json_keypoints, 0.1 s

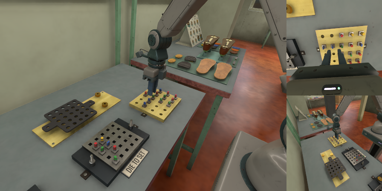R 521 -155 79, 0 0 -100, 10 -100 0, 22. Base. Camera 208 360 448, 48 -69 -55, -78 -62 9
{"arm": {"points": [521.5, -155.3, 198.6, 519.5, -134.1, 78.6, 523.5, -175.8, 78.5]}, "base": [0.0, 0.0, 0.000]}

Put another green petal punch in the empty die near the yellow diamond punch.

{"arm": {"points": [528.2, -181.9, 179.1, 526.4, -160.9, 59.1, 530.4, -202.6, 59.1]}, "base": [-0.1, 0.0, 0.000]}
